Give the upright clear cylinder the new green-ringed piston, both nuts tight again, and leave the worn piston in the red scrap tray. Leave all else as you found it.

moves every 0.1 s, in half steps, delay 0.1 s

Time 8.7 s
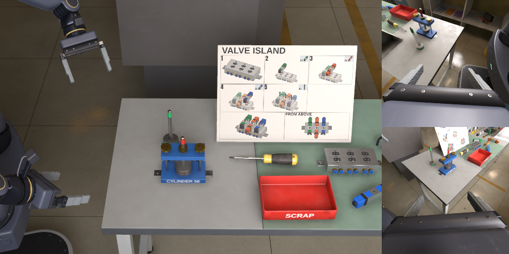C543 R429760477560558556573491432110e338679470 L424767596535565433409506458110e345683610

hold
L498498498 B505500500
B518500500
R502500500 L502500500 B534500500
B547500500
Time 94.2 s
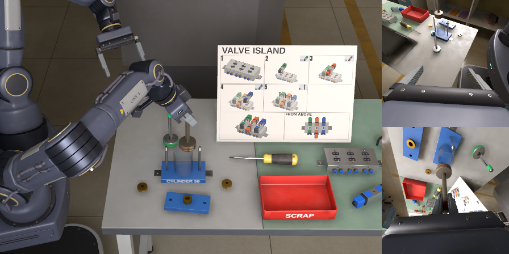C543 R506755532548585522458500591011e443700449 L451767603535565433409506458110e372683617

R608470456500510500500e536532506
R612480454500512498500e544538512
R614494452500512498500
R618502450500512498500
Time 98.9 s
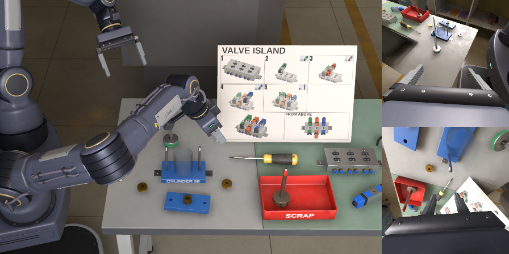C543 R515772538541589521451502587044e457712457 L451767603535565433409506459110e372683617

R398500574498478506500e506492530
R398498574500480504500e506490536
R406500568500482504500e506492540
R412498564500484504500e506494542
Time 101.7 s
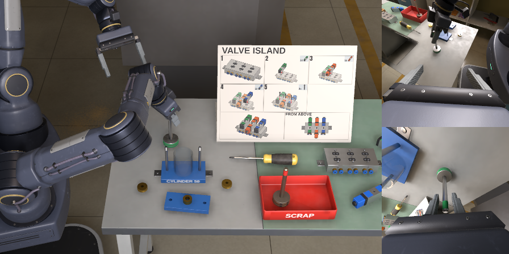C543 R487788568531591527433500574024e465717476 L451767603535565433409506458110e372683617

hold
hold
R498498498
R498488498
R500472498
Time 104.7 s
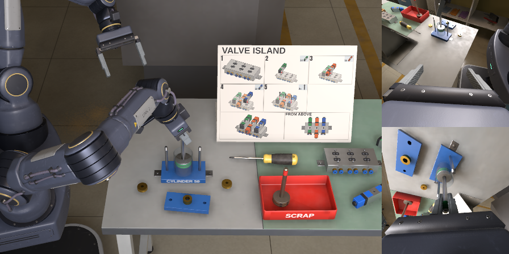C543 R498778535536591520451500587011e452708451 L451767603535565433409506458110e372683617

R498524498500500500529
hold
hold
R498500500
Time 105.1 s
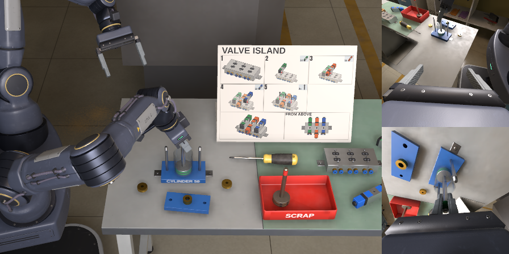C543 R498784535536591520451500587011e453710451 L451767603535565433409506458110e372683617

hold
hold
hold
hold
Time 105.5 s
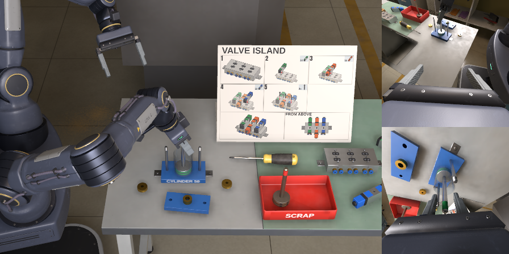C543 R498784535536591520451500587040e453710451 L451767603535565433409506458110e372683617

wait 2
R492482494
R486464490
R476446488
R474438484500500500532e466472482
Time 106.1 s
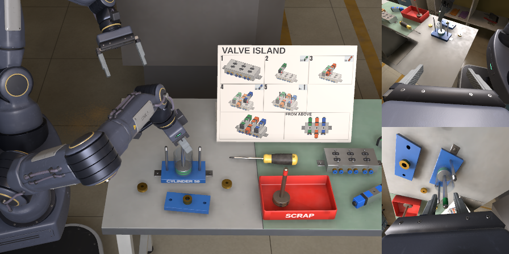C543 R496780534536591520451500587040e451708450 L451767603535565433409506459110e372683617

R482442470500506506500
R496458454500516514500
R510482426500530524500
R518506404498540532500e486508472
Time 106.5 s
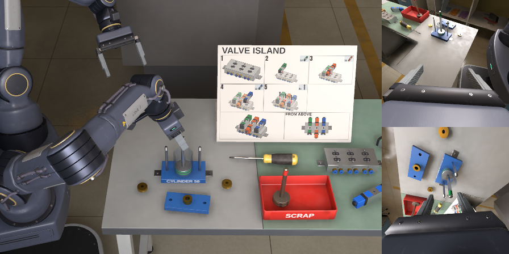C543 R494769527532593518458497591066e444703446 L451767603535565433409506458110e372683617

R522538396494550536500e506522478
R520564408492552538500e526532490
R514584430490550534500e538538500
R506586456490540526500e542540508
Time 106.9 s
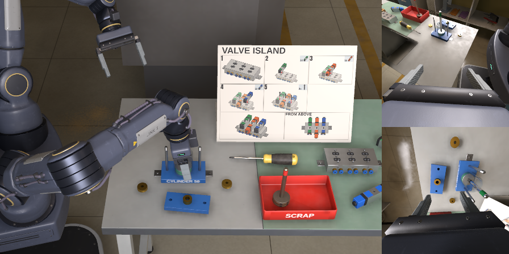C543 R498779507511599506493494600072e444706442 L451767603535565433409506458110e372683617

R500568478490528516500e534532510
R498544492494516508500
R498520498
R498508498500502500500
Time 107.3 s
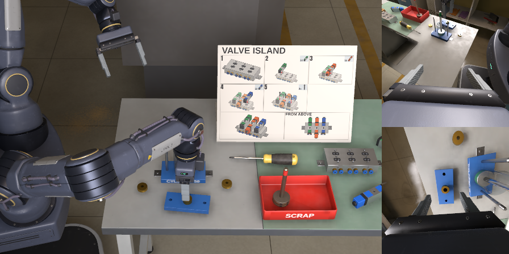C543 R499792503500600500511500599072e451713443 L451767603535565433409506458110e372683617

R498498500500500500500
R498498500
hold
R498502500
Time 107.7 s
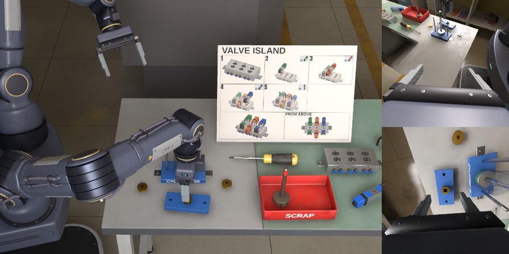C543 R499792503500600500511500599072e451713443 L451767603535565433409506458110e372683617

R498520500
R498542500
R498560500
R500562500e522534498
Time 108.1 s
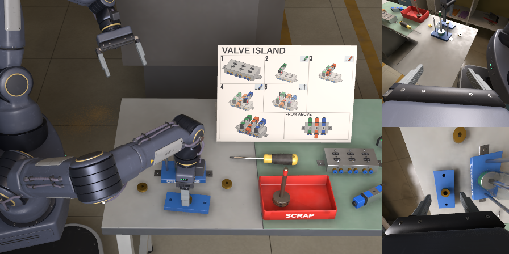C543 R499800503500600500511500599072e454716444 L451767603535565433409506458110e372683617

R498550500
R498532498
R498514498
hold
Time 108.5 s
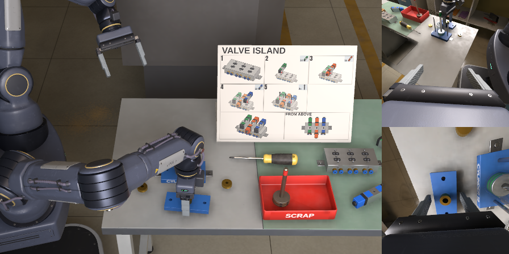C543 R499807503500600500511500599072e456720443 L451767603535565433409506458110e372683617

hold
hold
R498498500500500500460
R498498500500500500460
R498498500500500500460
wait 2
R500498500500500500460
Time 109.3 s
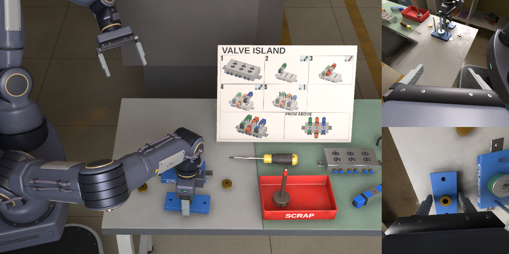C543 R499808503500600500511500599056e456720443 L451767603535565433409506458110e372683617

R500498500500500500490
R498498500500500500490
R498492500500500500490
R498480500
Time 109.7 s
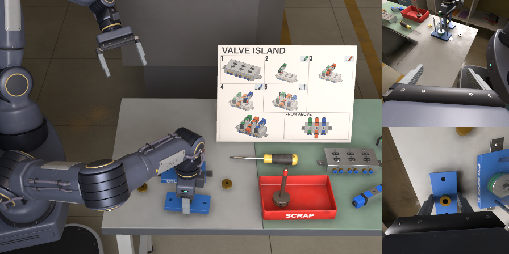C543 R499807503500600500511500599056e456720443 L451767603535565433409506458110e372683617

R500458500
R498436502500498498500
R496414510500496500500e480468504
R496398520500494500500e482466510
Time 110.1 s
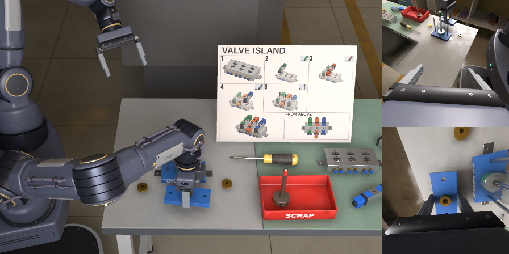C543 R499798503500600500510500599056e454716444 L451767603535565433409506459110e372683617

R496394532500494500500e488468520
R494396546500494500500e496470532
R492406562500494500500e506478544
R490420576500494500500e516484554
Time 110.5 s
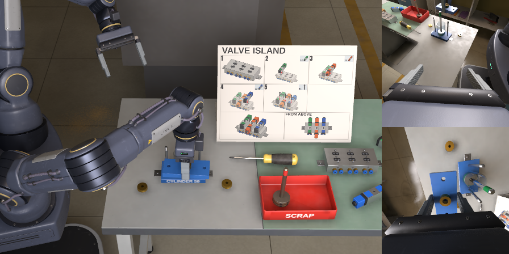C543 R498777511500600500506500600056e451710447 L451767603535565433409506458110e372683617

R488440584500494500500e524494560
R488460588500494500500e528502564
R490482572
R492502548500498500500
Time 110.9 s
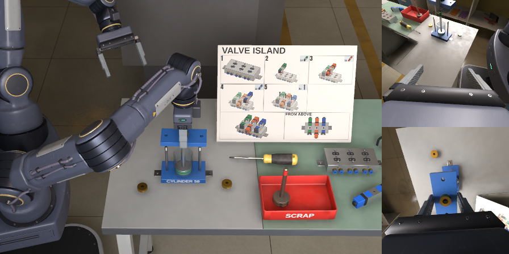C543 R496766528500600500502500600056e455708459 L451767603535565433409506458110e372683617

R496508526
R498506510
hold
hold
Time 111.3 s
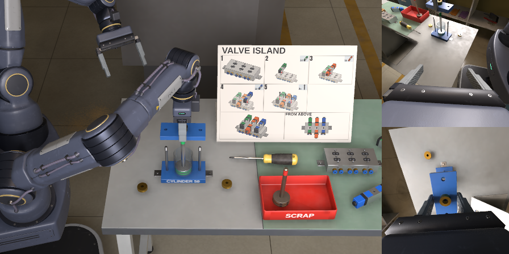C543 R496768533500600500501500600056e458709465 L451767603535565433409506458110e372683617

hold
R498498498
R498500498
R498504498
R498508498
R498508498
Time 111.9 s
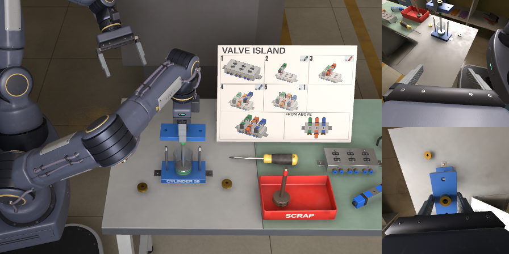C543 R496769533500600500501500600056e458709464 L451767603535565433409506458110e372683617

R498508500
R498508500
R498508498
R498508498
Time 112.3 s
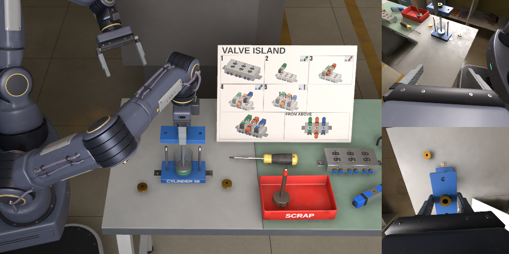C543 R495771533500600500501500600056e458710464 L451767603535565433409506458110e372683617

R498508498
R498510500
R498508500
R498508500
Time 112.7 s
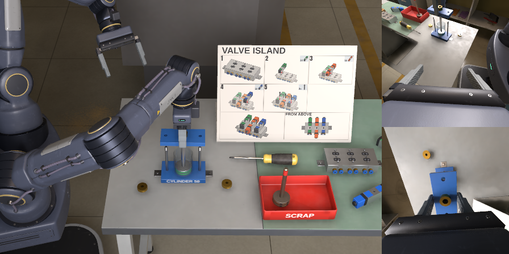C543 R495774533500600500501500600056e459710464 L451767603535565433409506458110e372683617

R498508498
R498508498
R498508498
R498508498e506510496
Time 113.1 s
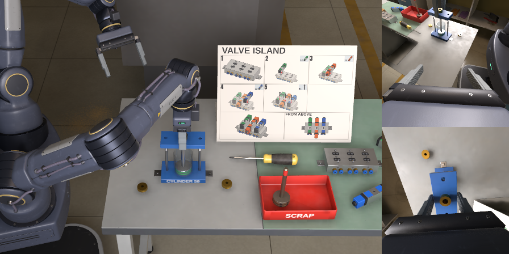C543 R495776533500600500501500600056e459711464 L451767603535565433409506458110e372683617

R498508498
R498508500
R498508500
R498508500
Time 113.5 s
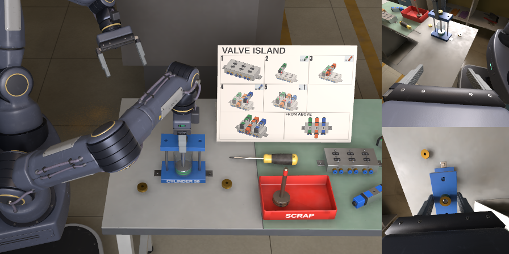C543 R495779533500600500501500600056e460713464 L451767603535565433409506458110e372683617

R498508498
R498508498
R498508498
R498508500
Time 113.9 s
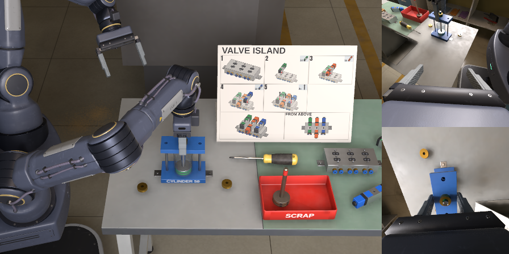C543 R495781533500600500501500600056e461713463 L451767603535565433409506458110e372683617

R500510500
R500510500
R498510498
R498506498
